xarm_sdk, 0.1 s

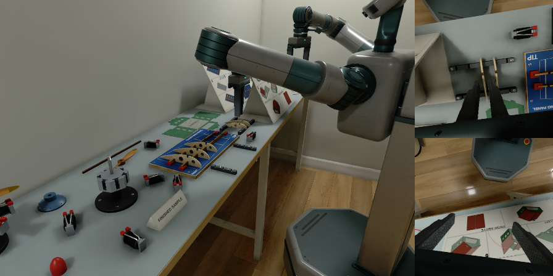R 442 -100 189, 0 0 -100, 0 100 0, 128. L 465 292 66, 0 0 -100, -34 94 0, 18. Base. Camera -282 1116 433, 69 -60 -40, -66 -75 -2
right.set_servo_cartesian([442.4, -100.0, 188.9, -179.9, -0.2, 180.0])
right.set_gripper_position(850)
left.set_servo_cartesian([465.3, 291.7, 65.5, 179.9, -0.1, -159.9])
left.set_gripper_position(122)
base.move(0.0, 0.0, 0.0)

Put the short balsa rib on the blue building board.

right.set_servo_cartesian([442.5, -100.1, 188.8, -179.8, -0.2, 180.0])
left.set_servo_cartesian([465.2, 292.5, 59.5, 180.0, -0.1, -159.9])
base.move(0.0, -0.1, 0.0)
